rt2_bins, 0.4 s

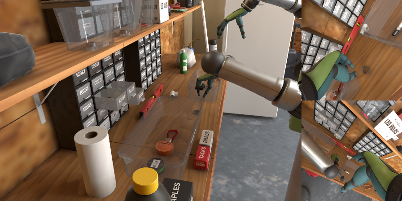R 462 -1 423, 0 0 -100, 92 38 0, 96, tips 15 -12 123, 21 106 124, 4 106 125, -13 107 122, -28 104 102. L 557 102 115, 1 32 -95, -98 -18 -7, 5, tips 15 -32 124, 15 -61 125, 6 -44 74, -10 -40 66, -21 -39 59. Camera -110 1143 653, 65 -63 -42, -71 -70 -6

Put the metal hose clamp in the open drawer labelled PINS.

0 128 128 128 128 128 128 0 128 128 128 128 128 128 128 128 128 128 128 128 128 128 128 126 126 93 131 134 121 241 128 128 128 128 128 128 128 128 128 128 128 128 128 128 128
